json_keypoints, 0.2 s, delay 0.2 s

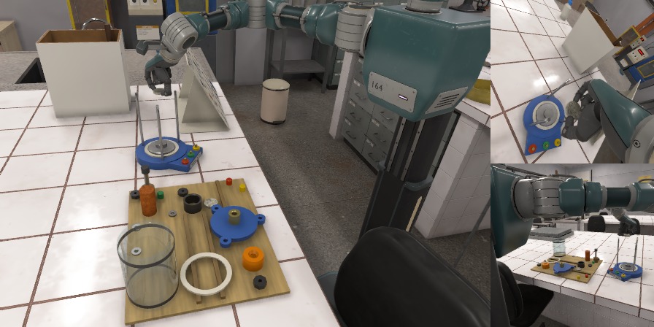R 511 -466 232, -1 1 -100, 27 -96 -1, 20, tips 17 23 106, 17 70 108, 6 45 63, -10 42 56, -22 41 51. Base. Camera 785 511 644, -43 -72 -55, -87 49 4
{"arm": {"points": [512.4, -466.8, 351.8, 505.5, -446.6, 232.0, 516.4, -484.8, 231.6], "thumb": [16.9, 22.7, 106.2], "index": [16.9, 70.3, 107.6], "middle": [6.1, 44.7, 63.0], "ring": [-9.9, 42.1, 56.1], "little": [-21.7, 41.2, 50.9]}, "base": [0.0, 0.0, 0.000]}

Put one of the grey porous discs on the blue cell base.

{"arm": {"points": [516.0, -490.6, 281.6, 511.8, -478.2, 161.6, 518.1, -502.5, 161.5], "thumb": [16.6, 26.1, 104.9], "index": [17.0, 65.4, 106.0], "middle": [6.1, 44.8, 63.0], "ring": [-10.4, 41.6, 56.7], "little": [-21.4, 41.2, 50.8]}}
